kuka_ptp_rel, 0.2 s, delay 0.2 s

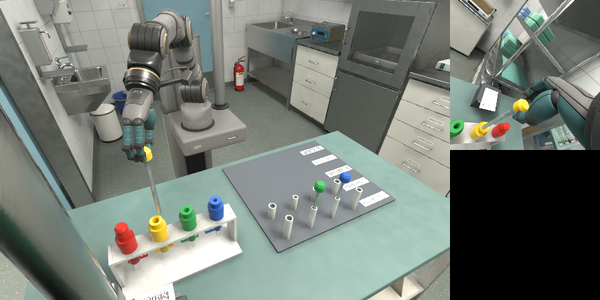R joints 32 21 9 69 -12 41 11, 584 -250 338, 19 -11 -98, 84 -50 22, 20, tips 12 22 105, 17 55 105, 3 54 106. Torso joints 573. Base. Camera 978 -251 595, -76 31 -58, 40 92 -3

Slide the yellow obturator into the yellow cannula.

PTP_REL {A1 -0.18, A2 0.12, A3 -0.21, A4 1.24, A5 -0.22, A6 -1.34, A7 0.38}
GRIP(4.9)
